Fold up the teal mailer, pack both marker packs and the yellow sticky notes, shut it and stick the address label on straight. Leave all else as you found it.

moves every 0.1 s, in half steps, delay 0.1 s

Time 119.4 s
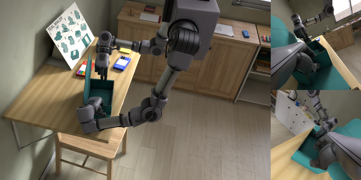C541 R482759575498599490498490401039t515520624i523574625m505574625r489540566l473538559e556726613 L483776524525590535498537407000t517457623i521444625m505446626r488457555l472460549e542724478

R489498455509502505500 L506502500t500500499m500499500l500500501
R492510457511502506500 L506498502t500499500i500501500m500501500l500500499
R494524464509502505500 L504496501t501499500i500501500m500501500l500500499
R494536475505502504500 L500494500500500500500t501501500i500499499m500499499
R496556488504502501500 L499492497497494508500t500506500i500495499m500494499r500500501l500501501
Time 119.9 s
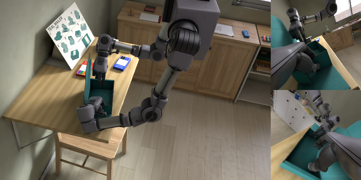C541 R479760565493600499496499400057t515511624i524583625m505583625r489540566l473538559e556727600 L484776525527590535498537407001t516459623i521442626m505445627r488457555l472460549e542724478

R499572496 L498490495496488518500t499513500i501490499m500488498r500501505l501502505
R503578499 L498488495494486521500t499516501i501489500m500488500r500501506l501502506
R502574501 L498486495494486521500t499504501i500499500m500499500r500501505
R500554500 L494492493494492521500t499502501i500501501m500500501r500501505l500501505
R500536500 L493498491496496524500t500503500i500498500m500498500r500501504l500501504
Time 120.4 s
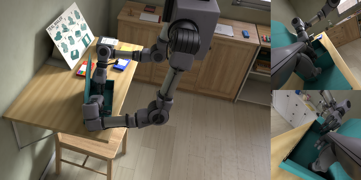C541 R479778563493600501496500400057t515511624i524583625m505583625r489540566l473538559e557727598 L482773523510594533502533406025t515473624i522433625m505433625r488459561l473462555e551726475

R499524502 L490500492496498524500t500508500i501493500m500492500r500501503l500500504
R502522501 L492500493496498522500t500501500i500499500m500499500r500501502
R501520503 L489500496497498520500t500502500i500499500m500499500l500500501
L487502500495498519500t500504500i500497500m500497500
L484502503495500519500t500509500i501492500m500492500
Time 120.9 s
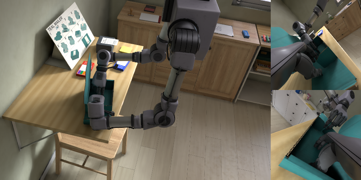C541 R478782563493600500496499400057t515511624i524582625m505583625r489540566l473538559e557727598 L479772522490595529498529404030t515476624i522431625m505431626r489460566l473462560e557726473

L483502505495500519500t500501500i500499500m500499500
Ri500501501 L481502512496498518500t500501500i500498500m500498500
Rt500499500 L481502523496498518500t500497500i500502500m500502500
L493502530
Rt500500501i500502501 L508502531499500504500t500498500i500502500m500502500
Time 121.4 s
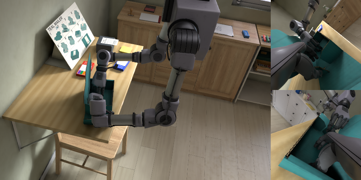C541 R478782563493600499496499400057t515511624i524582625m505583625r489540566l473538559e557727598 L473773524473593524494524403039t515480624i523426625m505426626r489460566l473463560e558727476

L509500533i500501500
L504500536t500495499i500503499m500503499r500499499l500500499
L498500533t501490498i500505499m500505498r500500497l500500497
Rt500499500 L495500530t501486497i499506499m500507498r500500497
Ri500503500 L495498519r500500497l500500497
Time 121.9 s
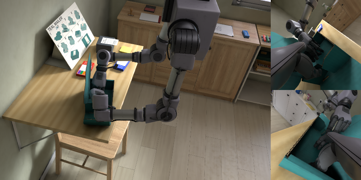C541 R478782563493600500496499400057t515511625i524582626m505583625r489540566l473538559e556727598 L474773533471593524494523403030t515475624i523430625m505431625r489460565l473463558e560727484

L499498504t500491498i500505499m500505499r500500497l500500498
L505494481t499509503i500497501m500496502r500500503l500500503
L509486463t499513503i500495501m500494502
Rt500498500 L506474455t499511502r500500504
L498462459t500503500m500498500
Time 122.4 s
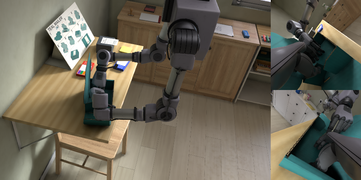C541 R478782563493600500496499400057t515511624i524583625m505583625r489540566l473538559e556727598 L475772532471593524494523403026t515473624i522432625m505432625r489460565l473463559e560727483

L494448470t500502500i500498500m500498500
L494442483t500501500
L496460492
Rt500498500i500503501
hold
